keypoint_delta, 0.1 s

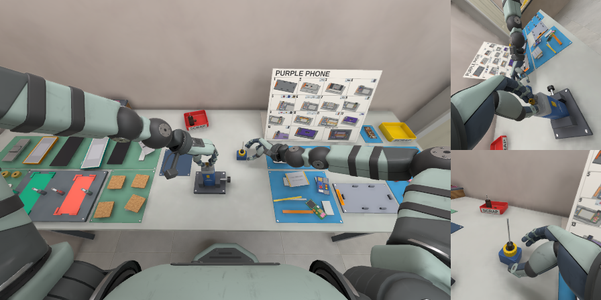R 98 579 395, -70 71 1, 1 0 100, 50, tips 13 9 104, 20 71 106, 5 71 105, -8 33 56. L -60 469 278, 2 100 1, -93 2 -37, 13, tips 12 -25 105, 20 -51 104, 6 -52 106, -8 -34 55. Base. Head 0 55. Camera 623, 0 82 57, 100 0 0

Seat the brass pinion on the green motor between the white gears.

R500501502500499499500499499t500500500i500500500m500500500r500500500 L499511500500499499492501496t500498499i501497501m500500500r500500499 E501500
